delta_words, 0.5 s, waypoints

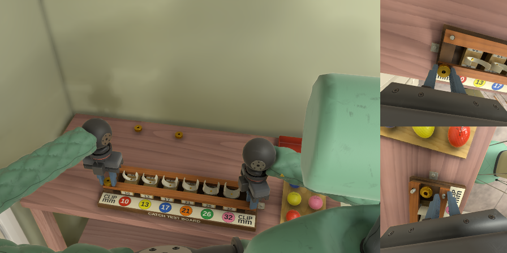R 173 958 717, 0 100 1, 22 1 -97, 19. L -275 959 803, 0 100 0, 98 0 -19, 29. Base. Camera 1022, -1 67 74, 100 1 0

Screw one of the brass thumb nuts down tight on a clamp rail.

R down 1 ccw 29 open 22 L away 1 ccw 26 open 10
